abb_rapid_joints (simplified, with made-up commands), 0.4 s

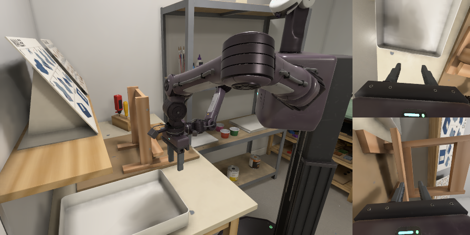R joints 63 41 -122 94 55 -14 -24, 578 -53 120, 83 56 0, 0 0 100, 36. L joints 123 51 -131 114 -69 13 12, 439 253 156, -1 -1 -100, 69 -72 0, 55. Torso joints 739. Base. Camera 294 861 574, 21 -91 -36, -97 -22 -1
T_ROB_R: MoveAbsJ [63.5,40.6,-122.5,94.0,55.4,-13.5,-23.5], v10, fine, tool0;
T_ROB_R: g_MoveTo 36.4;
T_ROB_L: MoveAbsJ [122.5,51.1,-130.9,113.9,-68.6,12.7,11.7], v10, fine, tool0;
T_ROB_L: g_MoveTo 55.2;
Set_torso [739.2];
Set_base [0.0,0.0,0.0];

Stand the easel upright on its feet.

T_ROB_R: MoveAbsJ [63.4,40.7,-122.5,94.0,55.5,-13.5,-23.6], v10, fine, tool0;
T_ROB_L: MoveAbsJ [113.5,53.0,-128.3,104.7,-68.0,9.0,-1.7], v150, fine, tool0;
T_ROB_L: g_MoveTo 99.6;
